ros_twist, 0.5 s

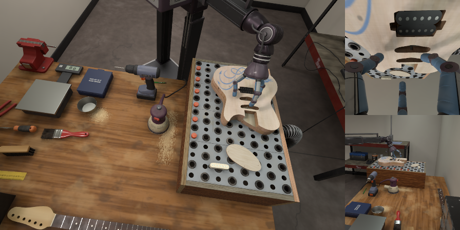R 183 896 278, 32 35 -88, -32 92 24, 90, tips 0 -54 147, 46 26 146, -46 26 147. Camera 748 1033 855, -37 -37 -85, -79 61 7

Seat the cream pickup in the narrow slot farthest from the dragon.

twist: {linear: {x: 0.212, y: 0.105, z: 0.015}, angular: {x: 0.09, y: -0.06, z: 0.00}}
gripper: {position: 0.091}
thumb: {thumb_x: 0.000, thumb_y: 0.000, thumb_z: 0.000}
index: {index_x: 0.000, index_y: 0.000, index_z: 0.000}
middle: {middle_x: 0.000, middle_y: 0.000, middle_z: 0.000}
